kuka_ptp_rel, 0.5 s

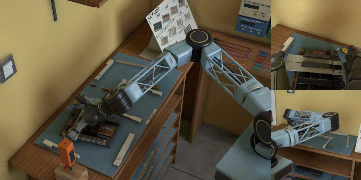R joints 24 83 85 113 -137 67 163, 793 368 76, 73 28 -62, 43 -89 11, 152, tips 0 -105 168, 30 103 171, 0 102 171, -30 103 170. Torso joints 445. Camera -124 1021 1223, 49 -57 -67, -76 -65 0

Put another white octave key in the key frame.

PTP_REL {A1 -2.31, A2 -5.69, A3 0.69, A4 -6.78, A5 22.46, A6 -7.82, A7 -28.61}
